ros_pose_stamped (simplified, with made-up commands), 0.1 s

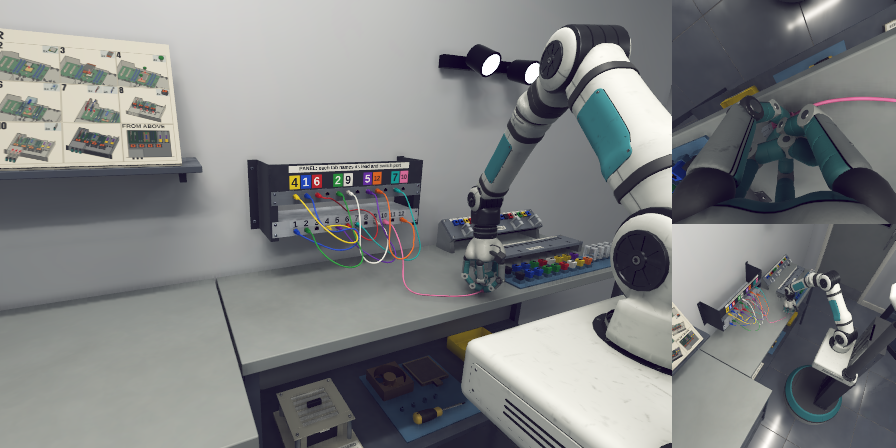R 525 -230 878, -14 -3 -99, 98 16 -14, 6, tips 0 -3 137, -14 4 115, 5 11 138, -7 16 140, 21 7 89. Base. Camera -106 509 1308, 88 -40 -27, -41 -91 2
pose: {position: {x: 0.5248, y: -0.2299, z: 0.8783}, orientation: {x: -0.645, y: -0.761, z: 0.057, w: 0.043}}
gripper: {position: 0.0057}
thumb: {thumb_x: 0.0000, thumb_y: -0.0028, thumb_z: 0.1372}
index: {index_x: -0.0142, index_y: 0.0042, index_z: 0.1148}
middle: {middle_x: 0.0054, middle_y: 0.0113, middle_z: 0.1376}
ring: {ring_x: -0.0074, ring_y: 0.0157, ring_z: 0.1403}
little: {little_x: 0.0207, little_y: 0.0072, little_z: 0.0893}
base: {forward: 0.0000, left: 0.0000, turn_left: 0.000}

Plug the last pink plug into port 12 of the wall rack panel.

pose: {position: {x: 0.5358, y: -0.2298, z: 0.8748}, orientation: {x: -0.609, y: -0.790, z: 0.056, w: 0.043}}
gripper: {position: 0.0000}
thumb: {thumb_x: 0.0000, thumb_y: 0.0148, thumb_z: 0.1200}
index: {index_x: -0.0189, index_y: 0.0063, index_z: 0.1071}
middle: {middle_x: 0.0008, middle_y: -0.0016, middle_z: 0.1293}
ring: {ring_x: -0.0025, ring_y: 0.0024, ring_z: 0.1321}
little: {little_x: 0.0200, little_y: 0.0060, little_z: 0.0927}
base: {forward: 0.0000, left: 0.0001, turn_left: 0.000}
